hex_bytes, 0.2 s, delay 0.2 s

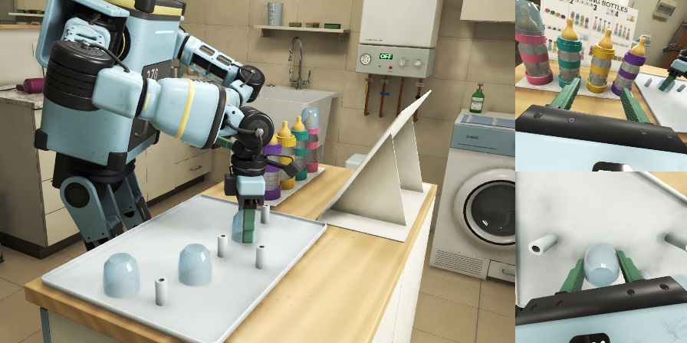R -6 394 842, -1 100 -1, 16 -1 -99, 57. L -27 313 1218, 84 17 -52, -53 1 -85, 74. Base. Camera 416, 1 31 95, 100 -5 0

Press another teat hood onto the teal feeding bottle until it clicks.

7FE7FF78D800800800938800800800800800800542800800800
